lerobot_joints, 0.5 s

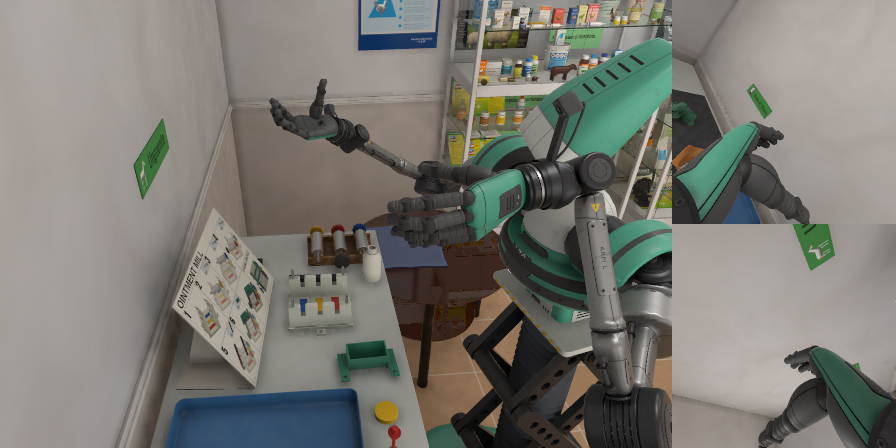R joints 15 59 14 116 -58 5 -74, 494 -343 636, 23 39 89, 96 6 -27, 96, tips 15 -12 123, 21 106 124, 4 106 125, -13 107 122, -28 104 102. L joints 78 46 -17 126 43 -95 124, 459 194 673, 74 -66 -11, -66 -75 4, 96, tips 15 12 123, 21 -106 124, 4 -106 125, -13 -107 122, -28 -104 102. Torso joints 330. Base. Camera 708 724 986, -22 -82 -53, -96 27 -2
{"right_j1.pos": 15.5, "right_j2.pos": 58.8, "right_j3.pos": 14.0, "right_j4.pos": 116.4, "right_j5.pos": -57.8, "right_j6.pos": 5.3, "right_j7.pos": -74.0, "right_grip.pos": 100, "right_thumb_x.pos": 15.0, "right_thumb_y.pos": -12.0, "right_thumb_z.pos": 123.1, "right_index_x.pos": 21.1, "right_index_y.pos": 105.6, "right_index_z.pos": 124.2, "right_middle_x.pos": 4.0, "right_middle_y.pos": 106.3, "right_middle_z.pos": 125.3, "right_ring_x.pos": -12.5, "right_ring_y.pos": 106.7, "right_ring_z.pos": 121.6, "right_little_x.pos": -28.1, "right_little_y.pos": 104.4, "right_little_z.pos": 102.2, "left_j1.pos": 78.1, "left_j2.pos": 45.6, "left_j3.pos": -16.7, "left_j4.pos": 126.3, "left_j5.pos": 43.4, "left_j6.pos": -95.1, "left_j7.pos": 124.0, "left_grip.pos": 100, "left_thumb_x.pos": 15.0, "left_thumb_y.pos": 12.0, "left_thumb_z.pos": 123.1, "left_index_x.pos": 21.1, "left_index_y.pos": -105.6, "left_index_z.pos": 124.2, "left_middle_x.pos": 4.0, "left_middle_y.pos": -106.2, "left_middle_z.pos": 125.3, "left_ring_x.pos": -12.6, "left_ring_y.pos": -106.9, "left_ring_z.pos": 121.5, "left_little_x.pos": -28.1, "left_little_y.pos": -104.4, "left_little_z.pos": 102.2, "t1.pos": 330.2, "forward.pos": 0.0, "left.pos": 0.0, "turn_left.pos": 0.0}

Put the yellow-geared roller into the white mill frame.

{"right_j1.pos": 4.2, "right_j2.pos": 45.9, "right_j3.pos": 19.2, "right_j4.pos": 114.1, "right_j5.pos": -33.0, "right_j6.pos": -33.2, "right_j7.pos": -57.6, "right_grip.pos": 100, "right_thumb_x.pos": 14.9, "right_thumb_y.pos": -12.0, "right_thumb_z.pos": 123.1, "right_index_x.pos": 21.1, "right_index_y.pos": 105.6, "right_index_z.pos": 124.3, "right_middle_x.pos": 3.9, "right_middle_y.pos": 106.3, "right_middle_z.pos": 125.3, "right_ring_x.pos": -12.6, "right_ring_y.pos": 106.7, "right_ring_z.pos": 121.6, "right_little_x.pos": -28.1, "right_little_y.pos": 104.3, "right_little_z.pos": 102.2, "left_j1.pos": 78.1, "left_j2.pos": 45.6, "left_j3.pos": -16.7, "left_j4.pos": 126.3, "left_j5.pos": 43.4, "left_j6.pos": -95.1, "left_j7.pos": 124.0, "left_grip.pos": 100, "left_thumb_x.pos": 15.0, "left_thumb_y.pos": 12.0, "left_thumb_z.pos": 123.1, "left_index_x.pos": 21.1, "left_index_y.pos": -105.6, "left_index_z.pos": 124.2, "left_middle_x.pos": 4.0, "left_middle_y.pos": -106.2, "left_middle_z.pos": 125.3, "left_ring_x.pos": -12.6, "left_ring_y.pos": -106.9, "left_ring_z.pos": 121.5, "left_little_x.pos": -28.1, "left_little_y.pos": -104.4, "left_little_z.pos": 102.2, "t1.pos": 329.7, "forward.pos": 0.0, "left.pos": 0.0, "turn_left.pos": 0.0}
